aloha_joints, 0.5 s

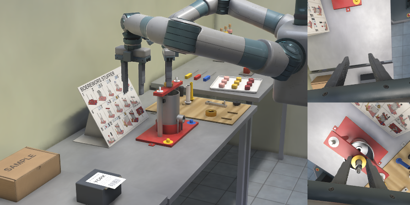R joints 109 14 -111 89 -71 75 40, 625 -20 235, -1 0 -100, 48 -88 0, 41. L joints 121 53 -116 99 -72 87 -51, 598 370 314, 0 0 -100, -100 3 0, 57. Torso joints 704. Camera -261 1982 884, 41 -85 -32, -90 -43 0
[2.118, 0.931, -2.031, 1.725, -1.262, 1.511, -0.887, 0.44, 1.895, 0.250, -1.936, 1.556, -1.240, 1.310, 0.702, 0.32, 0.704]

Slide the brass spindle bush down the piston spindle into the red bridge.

[2.118, 0.931, -2.031, 1.726, -1.262, 1.511, -0.886, 0.44, 1.889, 0.249, -1.939, 1.557, -1.246, 1.307, 0.706, 0.24, 0.704]
